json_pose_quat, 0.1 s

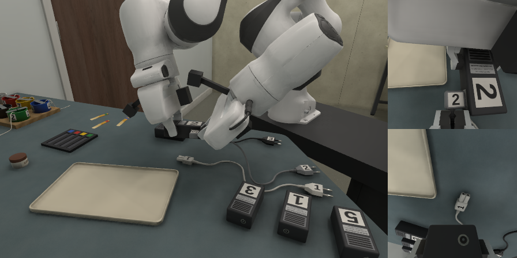R 636 -240 97, -11 33 -94, -68 -71 -16, 45. L 610 -161 110, 47 -53 -71, -72 -69 4, 5. Camera 889 221 341, -49 -75 -43, -83 55 -2
{"right": {"position": [0.636, -0.240, 0.097], "rotation": [0.133, -0.918, 0.355, 0.113], "gripper": 0.045}, "left": {"position": [0.610, -0.161, 0.110], "rotation": [0.165, 0.852, -0.358, 0.344], "gripper": 0.005}}

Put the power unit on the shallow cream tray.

{"right": {"position": [0.637, -0.233, 0.099], "rotation": [0.139, -0.915, 0.362, 0.112], "gripper": 0.035}, "left": {"position": [0.608, -0.162, 0.110], "rotation": [0.161, 0.855, -0.352, 0.345], "gripper": 0.000}}
